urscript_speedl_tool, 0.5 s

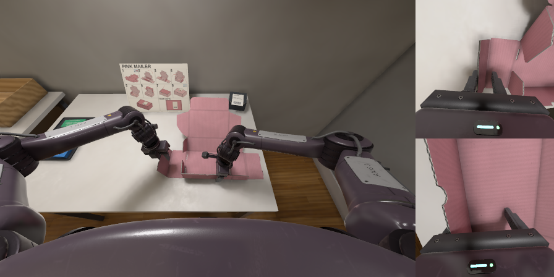R 53 675 280, -15 99 3, 4 -3 100, 90. L -220 627 329, 14 99 0, 99 -14 -3, 31. Base. Head 0 54. Camera 690, 0 81 58, 100 0 0

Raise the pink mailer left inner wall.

speedl(in_tool([0.000, 0.000, 0.000, 0.00, 0.00, 0.00]), a=5) # right
rq_move(46) # right
speedl(in_tool([0.000, 0.005, 0.018, 0.12, 0.01, 0.00]), a=5) # left
rq_move(202) # left
set_base([0.000, 0.000, 0.000])
set_head([0.00, 0.00])
